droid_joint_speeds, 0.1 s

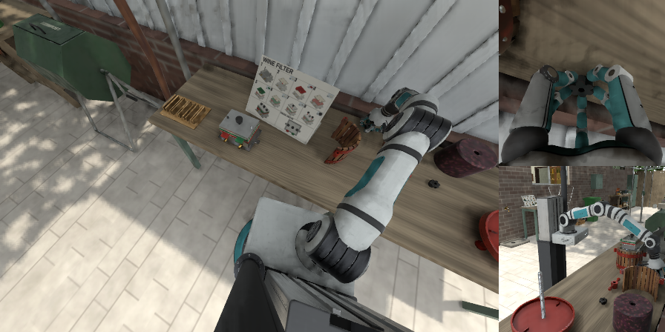R joints 21 65 54 4 47 -73, 785 -261 29, 24 -4 -97, 63 77 12, 35, tips 0 -24 146, 25 -9 146, 15 21 146, -15 21 146, -24 -8 146. Torso joints 614. Base. Camera 3 203 779, 41 13 -90, 29 -96 0

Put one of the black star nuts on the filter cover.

[0.00, -0.21, 0.03, -0.01, 0.19, 0.01, 0.87, 0.000, 0.000, 0.000, 0.000, 0.000, 0.000, 0.000, 0.000, 0.000, 0.000, 0.000, 0.000, 0.000, 0.000, 0.000, 0.000, 0.000, 0.000, 0.00]
